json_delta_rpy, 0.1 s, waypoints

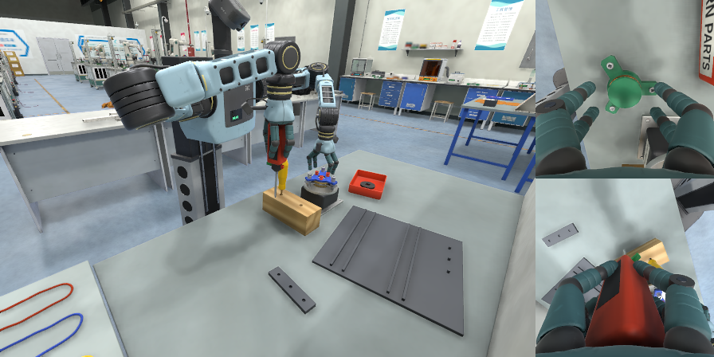R 369 -223 256, 0 1 -100, -65 76 1, 16, tips 19 -15 129, 19 17 130, -19 19 131, -19 -17 130. L 409 159 61, 0 0 -100, 94 -35 0, 70, tips 19 43 131, 19 -43 131, -19 -43 131, -19 43 131. Base. Camera 610 -782 476, -39 81 -44, 90 44 2

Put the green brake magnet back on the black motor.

{"right": {"position": {"x": 0.4, "y": -0.5, "z": 1.8}, "rotation": {"roll": 0.1, "pitch": 0.3, "yaw": -0.3}, "grip": 0.02, "thumb": {"thumb_x": -1.7, "thumb_y": 26.2, "thumb_z": -15.0}, "index": {"index_x": 1.0, "index_y": -41.9, "index_z": -29.0}, "middle": {"middle_x": 1.0, "middle_y": -43.0, "middle_z": -30.0}, "ring": {"ring_x": 1.0, "ring_y": 41.7, "ring_z": -29.7}}, "left": {"position": {"x": 0.0, "y": 0.0, "z": -2.0}, "grip": 0.61, "thumb": {"thumb_x": 0.0, "thumb_y": -2.6, "thumb_z": 0.0}, "index": {"index_x": 0.0, "index_y": 2.2, "index_z": 0.0}, "middle": {"middle_x": 0.0, "middle_y": 2.3, "middle_z": 0.0}, "ring": {"ring_x": 0.0, "ring_y": -2.3, "ring_z": 0.0}}, "base": {"forward": 0.0, "left": 0.0, "turn_left": 0.1}}
